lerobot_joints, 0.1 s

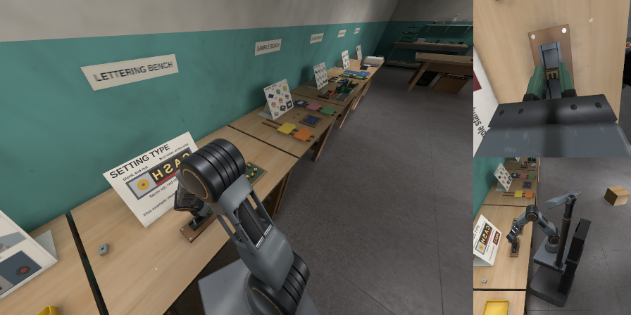R joints -26 30 122 -49 40 134, 437 83 68, 20 -45 -87, -91 -41 0, 24. Torso joints 516. Base. Camera 16 132 732, 68 -31 -66, -42 -91 0
{"j1.pos": -26.2, "j2.pos": 30.1, "j3.pos": 122.0, "j4.pos": -49.3, "j5.pos": 40.2, "j6.pos": 133.9, "grip.pos": 26, "t1.pos": 515.8, "forward.pos": 0.0, "left.pos": 0.0, "turn_left.pos": 0.0}

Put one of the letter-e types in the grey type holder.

{"j1.pos": -26.1, "j2.pos": 30.9, "j3.pos": 121.9, "j4.pos": -49.8, "j5.pos": 39.8, "j6.pos": 134.4, "grip.pos": 16, "t1.pos": 515.8, "forward.pos": 0.0, "left.pos": 0.0, "turn_left.pos": 0.0}
